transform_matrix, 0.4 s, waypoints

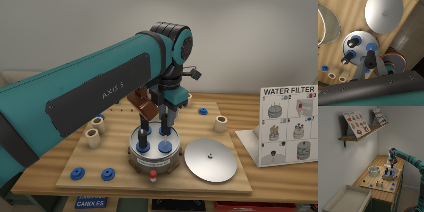R 429 -437 233, 0 0 -100, -91 -42 0, 29. Camera 65 -326 573, 77 -19 -61, -23 -97 1
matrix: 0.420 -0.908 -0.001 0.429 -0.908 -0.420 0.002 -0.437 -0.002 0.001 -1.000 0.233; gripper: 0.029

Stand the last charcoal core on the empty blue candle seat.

matrix: 0.419 -0.908 0.000 0.429 -0.908 -0.419 0.002 -0.437 -0.001 -0.001 -1.000 0.187; gripper: 0.019
